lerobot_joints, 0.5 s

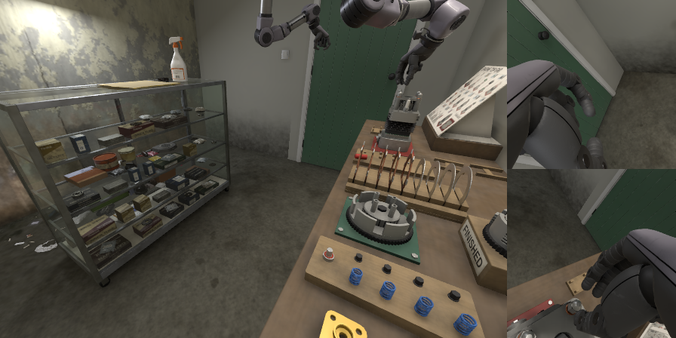R joints 0 27 99 60 -84 -66, 401 -324 1070, -3 -2 -100, 32 95 -3, 24, tips 15 27 124, 22 66 125, 5 67 126, -11 40 66, -27 38 60. L joints -5 14 126 10 -83 8, 430 315 1196, 0 0 -100, -100 0 0, 13, tips 15 -27 109, 23 -66 110, 5 -43 74, -11 -40 66, -27 -37 59. Torso joints 772. Base. Camera -475 -995 1143, 30 84 -46, 94 -33 1
{"right_j1.pos": -0.3, "right_j2.pos": 26.9, "right_j3.pos": 98.8, "right_j4.pos": 59.8, "right_j5.pos": -84.1, "right_j6.pos": -66.4, "right_grip.pos": 25, "right_thumb_x.pos": 14.6, "right_thumb_y.pos": 27.2, "right_thumb_z.pos": 124.3, "right_index_x.pos": 22.2, "right_index_y.pos": 66.4, "right_index_z.pos": 125.4, "right_middle_x.pos": 5.0, "right_middle_y.pos": 66.7, "right_middle_z.pos": 125.5, "right_ring_x.pos": -11.3, "right_ring_y.pos": 39.8, "right_ring_z.pos": 65.7, "right_little_x.pos": -27.1, "right_little_y.pos": 37.7, "right_little_z.pos": 59.5, "left_j1.pos": -5.4, "left_j2.pos": 14.1, "left_j3.pos": 126.1, "left_j4.pos": 10.4, "left_j5.pos": -83.1, "left_j6.pos": 8.5, "left_grip.pos": 14, "left_thumb_x.pos": 15.3, "left_thumb_y.pos": -26.8, "left_thumb_z.pos": 108.6, "left_index_x.pos": 22.7, "left_index_y.pos": -66.4, "left_index_z.pos": 109.7, "left_middle_x.pos": 5.0, "left_middle_y.pos": -43.1, "left_middle_z.pos": 73.8, "left_ring_x.pos": -11.3, "left_ring_y.pos": -40.0, "left_ring_z.pos": 65.7, "left_little_x.pos": -27.0, "left_little_y.pos": -37.5, "left_little_z.pos": 59.3, "t1.pos": 772.2, "forward.pos": 0.0, "left.pos": 0.0, "turn_left.pos": 0.0}

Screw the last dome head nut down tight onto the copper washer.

{"right_j1.pos": 0.2, "right_j2.pos": 27.0, "right_j3.pos": 97.2, "right_j4.pos": 62.2, "right_j5.pos": -84.6, "right_j6.pos": -71.4, "right_grip.pos": 25, "right_thumb_x.pos": 14.7, "right_thumb_y.pos": 27.3, "right_thumb_z.pos": 124.3, "right_index_x.pos": 22.5, "right_index_y.pos": 66.2, "right_index_z.pos": 125.4, "right_middle_x.pos": 5.0, "right_middle_y.pos": 66.8, "right_middle_z.pos": 125.5, "right_ring_x.pos": -11.4, "right_ring_y.pos": 39.8, "right_ring_z.pos": 65.8, "right_little_x.pos": -27.1, "right_little_y.pos": 37.8, "right_little_z.pos": 59.3, "left_j1.pos": -5.4, "left_j2.pos": 14.0, "left_j3.pos": 126.1, "left_j4.pos": 10.4, "left_j5.pos": -83.1, "left_j6.pos": 8.5, "left_grip.pos": 14, "left_thumb_x.pos": 15.5, "left_thumb_y.pos": -27.2, "left_thumb_z.pos": 108.1, "left_index_x.pos": 22.9, "left_index_y.pos": -66.4, "left_index_z.pos": 109.7, "left_middle_x.pos": 5.0, "left_middle_y.pos": -43.3, "left_middle_z.pos": 73.6, "left_ring_x.pos": -11.5, "left_ring_y.pos": -40.1, "left_ring_z.pos": 65.4, "left_little_x.pos": -27.1, "left_little_y.pos": -37.8, "left_little_z.pos": 58.9, "t1.pos": 772.2, "forward.pos": 0.0, "left.pos": 0.0, "turn_left.pos": 0.0}
